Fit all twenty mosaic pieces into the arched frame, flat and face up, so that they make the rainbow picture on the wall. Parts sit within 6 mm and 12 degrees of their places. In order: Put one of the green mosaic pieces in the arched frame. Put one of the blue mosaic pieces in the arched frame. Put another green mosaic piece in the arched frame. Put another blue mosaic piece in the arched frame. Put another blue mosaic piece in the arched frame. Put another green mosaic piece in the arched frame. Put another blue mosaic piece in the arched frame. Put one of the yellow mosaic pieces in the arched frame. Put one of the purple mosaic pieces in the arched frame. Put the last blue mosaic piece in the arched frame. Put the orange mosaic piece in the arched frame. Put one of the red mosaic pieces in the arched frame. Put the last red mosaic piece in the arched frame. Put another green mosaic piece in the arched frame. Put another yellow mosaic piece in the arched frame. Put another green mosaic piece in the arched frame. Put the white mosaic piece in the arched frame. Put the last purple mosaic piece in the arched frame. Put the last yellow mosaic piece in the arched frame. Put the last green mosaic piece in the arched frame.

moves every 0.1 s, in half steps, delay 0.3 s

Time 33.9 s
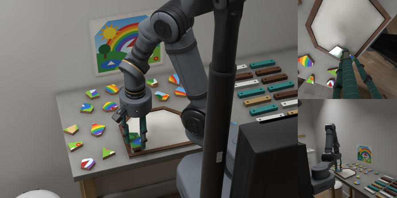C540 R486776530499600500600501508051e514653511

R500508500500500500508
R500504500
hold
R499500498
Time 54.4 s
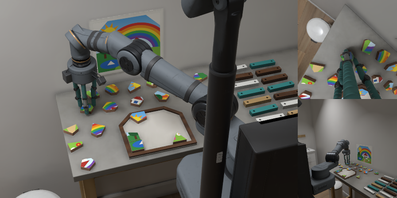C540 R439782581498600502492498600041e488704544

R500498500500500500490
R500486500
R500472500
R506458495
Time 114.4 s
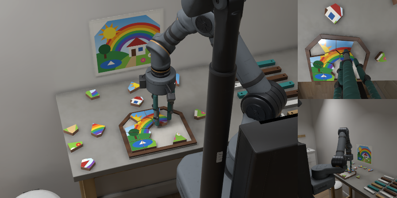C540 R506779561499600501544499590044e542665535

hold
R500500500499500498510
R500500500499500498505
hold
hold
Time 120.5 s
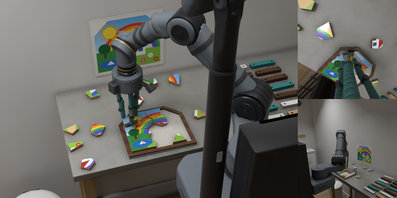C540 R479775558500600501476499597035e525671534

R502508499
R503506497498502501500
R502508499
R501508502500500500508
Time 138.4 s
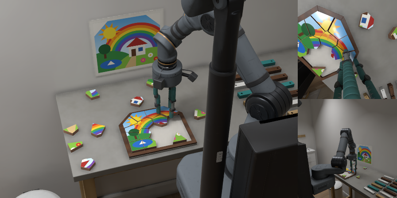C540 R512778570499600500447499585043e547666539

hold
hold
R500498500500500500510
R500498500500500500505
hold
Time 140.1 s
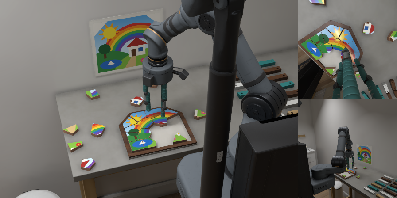C540 R502770561499600500453499588052e543663533

R398500411498520501500
R400502412498520501500
R400506412498520501500
R401514414498520501500
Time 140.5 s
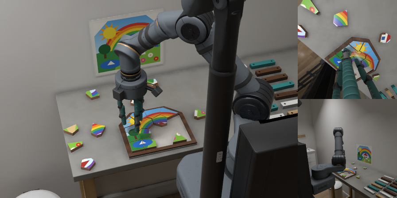C540 R480770542500600501466499594052e528664525

R409524423501518502500
R425530435501514502500
R448528455500510503500
R471520475e477528488
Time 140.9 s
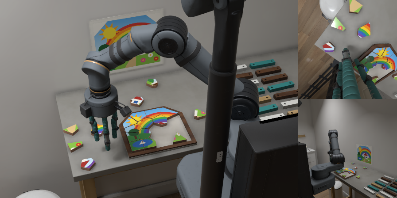C540 R458771523500600500481500598052e510670516

R488510492e495514497
R497502500498500501500e501502502
R500500500
hold
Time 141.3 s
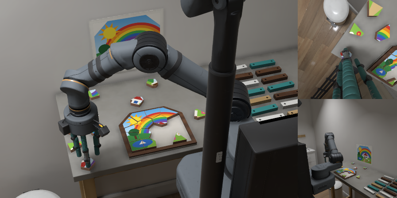C540 R446777512500600500489500599052e499677510

hold
hold
R500508500
R499516498
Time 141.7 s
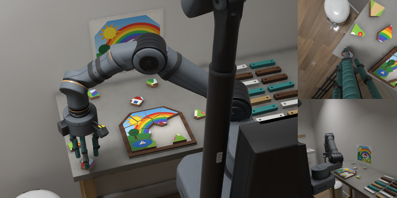C540 R446777512500600500489500599052e499677510

R497520500
R498518501
R500512500
R500506500501500502460
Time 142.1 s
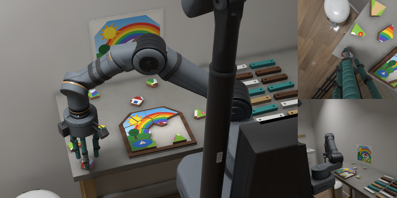C540 R446779512499600500489500599052e499678510

R500502500501500502460
R500500500500500500460
hold
hold
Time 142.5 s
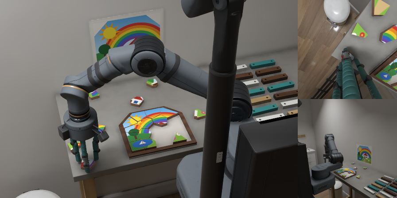C540 R445782512499600500489500599052e498679510

hold
R502500499500500500460
R500500500500500500490
R500500500500500500490
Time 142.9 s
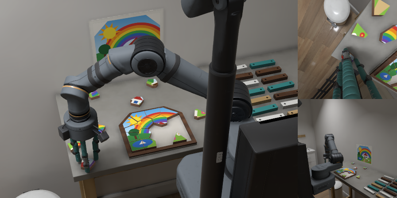C540 R445782512499600500489500599048e498679510

R500500500500500500490
R500498500
R500486500
R501472502500502500500
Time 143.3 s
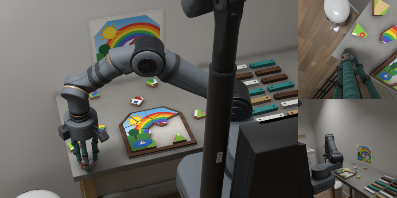C540 R445782512499600500489500599044e498679510

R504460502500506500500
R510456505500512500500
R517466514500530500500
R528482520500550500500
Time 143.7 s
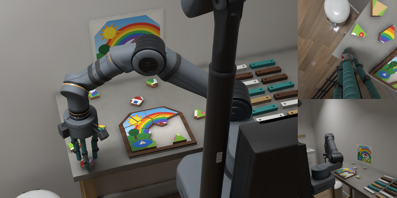C540 R445779512499600500489500599044e499678510

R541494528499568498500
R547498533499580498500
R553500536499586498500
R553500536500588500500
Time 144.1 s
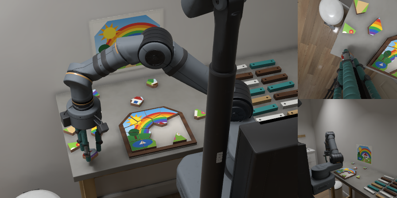C540 R448772514499600500506500600044e504673511

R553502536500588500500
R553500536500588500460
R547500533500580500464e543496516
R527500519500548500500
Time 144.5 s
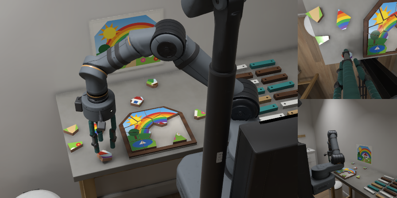C540 R459772521499600500561501579045e513670516

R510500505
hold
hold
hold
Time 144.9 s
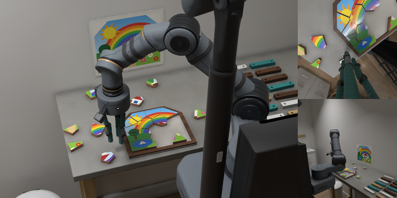C540 R470772529498600500596502528022e521668519

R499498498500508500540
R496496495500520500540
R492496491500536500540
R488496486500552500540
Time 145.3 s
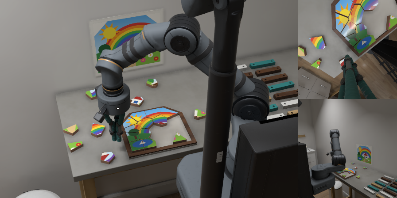C540 R470772529499600500596501528002e521668519

R486498483500566500537
R486500483500576500500
R486500483500580500500
R484500482498580501500
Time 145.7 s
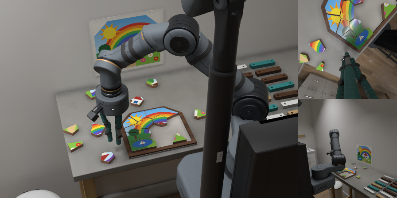C540 R468771527499600500600501502025e520668518

R484506482498580501500
R486510483500578500500
R486518483500570500500
R490526485500560500500
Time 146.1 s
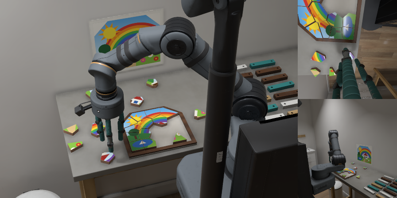C540 R465771523499600500585501447053e518669516

R492526491500544500500
R495520494500528500500
R497510497
hold
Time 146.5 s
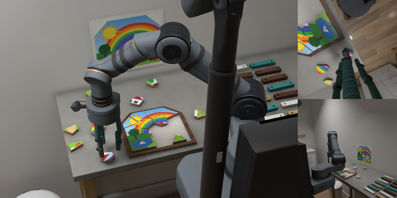C540 R462775519499600500546501411053e514672514

R500500500498500501500
hold
hold
R501510502
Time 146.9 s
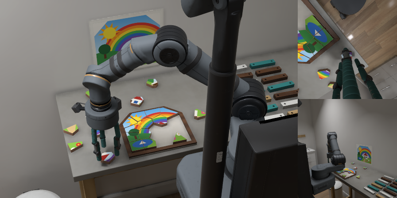C540 R461777519499600501535501406053e513674514

R500518503
R500520503
R498516501
R500510500
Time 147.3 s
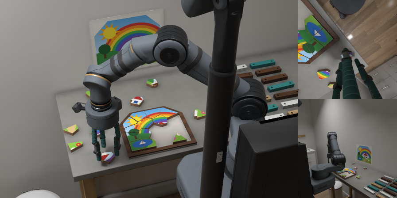C540 R461778519499600500535500406053e513674514

R502506499502500499460
R500502500502500499460
R500502500500500500460
R500500500500500500460
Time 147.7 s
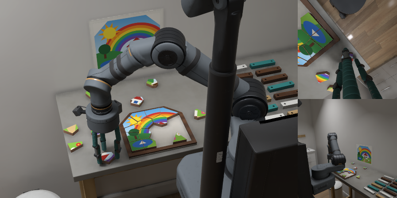C540 R461781519499600500535500406053e512676514

R501500502500500500490
R500500500500500500490
R500500500500500500490
hold
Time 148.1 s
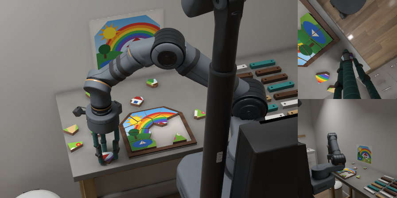C540 R461782519499600500535501406042e511676514

R500498500
R500486500
R500472500
R501460502500494500500
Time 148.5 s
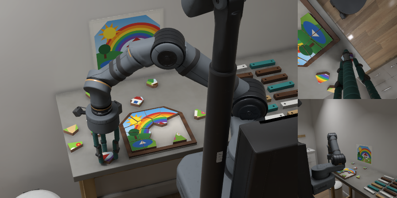C540 R461782519500600500535501406041e511676514

R504456505500488500500
R513468512500472500500
R523482517500454500500
R529494525500436500500
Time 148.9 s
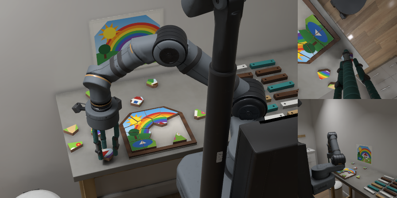C540 R461776519499600500536501407041e513673514

R535498528499424498500e527494516
R538500528500418497500
R539500530500416500500
R538500531500416500500
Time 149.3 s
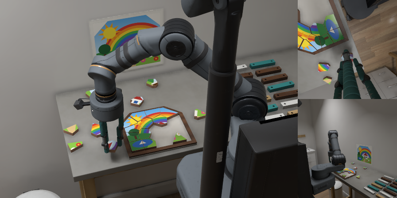C540 R465772523499600501564501424041e518669516

R538500531500416500500
R538500531502416499500
R539500530500416497500
R538498531499416498500
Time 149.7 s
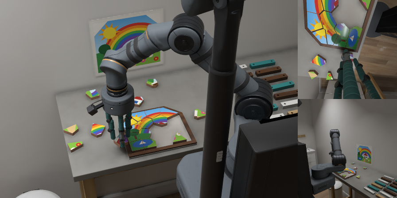C540 R474772529499600500597501475041e524667519

R539500532499416498500
R538500531500414500500
R536500529500414500500
R539500530502416499500
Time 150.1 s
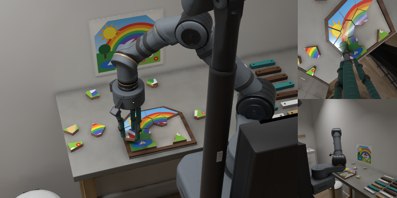C540 R482772536500600500593500537041e530665522

R538500531502416499500e529496509
R538502531500416500500e529500512
R539504530499416498500
R535510528500424497500
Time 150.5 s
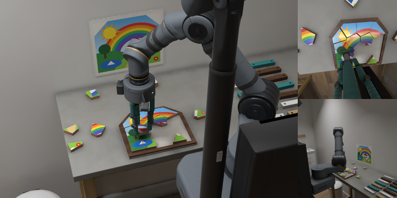C540 R489772542499600500559500581041e535663525

R528514523502436499500
R520512517500454500500
R512508511500470500500
R505506503500486500500
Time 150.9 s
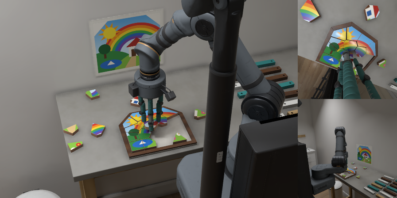C540 R499773549500600500494500600041e540663527

hold
hold
hold
hold
